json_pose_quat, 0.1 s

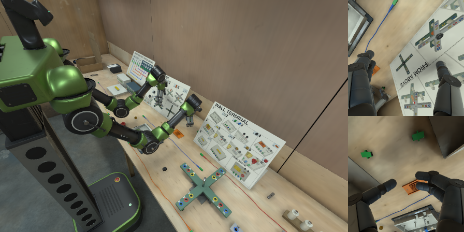R 665 -176 72, 1 2 -100, -47 -88 -2, 35, tips 0 -27 129, 12 26 131, -12 26 131. L 619 74 165, 0 0 -100, 77 64 0, 126, tips 0 75 145, 12 -73 146, -12 -74 147. Base. Camera 64 -772 780, 49 62 -61, 79 -61 2
{"right": {"position": [0.665, -0.176, 0.072], "rotation": [0.011, -0.970, 0.244, -0.004], "gripper": 0.035, "thumb": [0.000, -0.027, 0.129], "index": [0.012, 0.026, 0.131], "middle": [-0.012, 0.026, 0.131]}, "left": {"position": [0.619, 0.074, 0.165], "rotation": [0.000, -0.425, -0.905, 0.001], "gripper": 0.126, "thumb": [0.000, 0.075, 0.145], "index": [0.012, -0.073, 0.146], "middle": [-0.012, -0.074, 0.147]}, "base": [0.000, 0.000, 0.000]}

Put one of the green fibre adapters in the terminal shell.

{"right": {"position": [0.682, -0.171, 0.071]}, "left": {"gripper": 0.111, "thumb": [0.000, 0.063, 0.145], "index": [0.012, -0.061, 0.146], "middle": [-0.012, -0.062, 0.147]}}
